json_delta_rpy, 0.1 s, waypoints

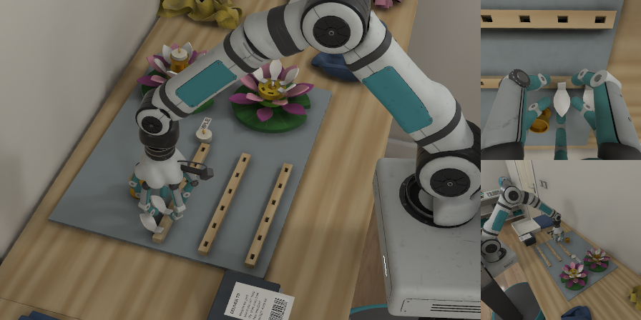R 593 -97 53, 1 1 -100, 94 35 1, 53, tips 0 -41 147, 39 -13 146, 15 22 147, -21 30 147, -25 -8 147. Base. Camera 429 962 1246, 0 -71 -71, -100 -3 3

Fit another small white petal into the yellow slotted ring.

{"arm": {"position": {"x": 2.5, "y": 1.6, "z": -3.0}, "rotation": {"roll": -0.5, "pitch": 0.3, "yaw": -0.8}, "grip": 0.26, "thumb": {"thumb_x": 0.0, "thumb_y": 0.4, "thumb_z": 0.0}, "index": {"index_x": -0.1, "index_y": 0.0, "index_z": 0.1}, "middle": {"middle_x": -6.2, "middle_y": -5.4, "middle_z": 0.0}, "ring": {"ring_x": 5.9, "ring_y": -7.9, "ring_z": 0.0}, "little": {"little_x": 8.9, "little_y": 3.2, "little_z": -0.2}}, "base": {"forward": 0.0, "left": -0.2, "turn_left": 0.0}}
